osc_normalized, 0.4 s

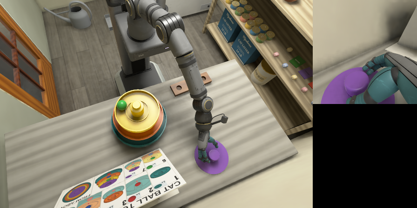R 752 69 836, 63 38 -67, 51 -86 0, 62, tips 13 2 105, 18 77 106, 3 77 105. Base. Camera 760 -206 1598, -36 17 -92, 36 93 3

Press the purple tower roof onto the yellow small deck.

[0.021, 0.007, -0.016, 0.000, 0.000, 0.000, -0.53, 0.000, 0.000, 0.000, 0.000, 0.000, 0.000, 0.000, 0.000, 0.000, 0.000, 0.000, 0.000]
